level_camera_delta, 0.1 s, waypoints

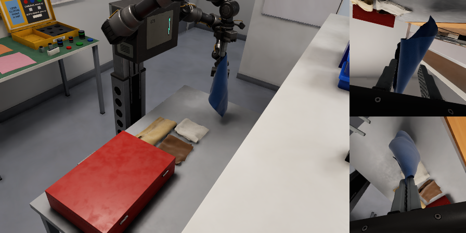R 272 536 1249, 1 100 -7, 56 -6 -83, 2. L 321 790 1427, -21 8 -97, 98 0 -21, 39. Base. Camera 941, 4 60 80, 100 -7 0

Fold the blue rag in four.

R501499501500500500499 L501500499501500500500 B500500500
